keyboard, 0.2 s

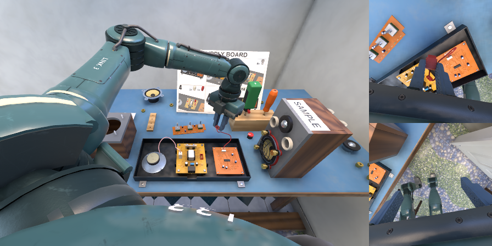R 389 217 104, 0 100 0, 77 0 -64, 110. L 131 413 406, -9 99 -8, 67 0 -75, 20. Base. Head 40 45. Camera 524, 0 70 71, 100 0 0

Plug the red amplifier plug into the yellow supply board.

L> a8 r4 s13 k4 e6 j4 x20
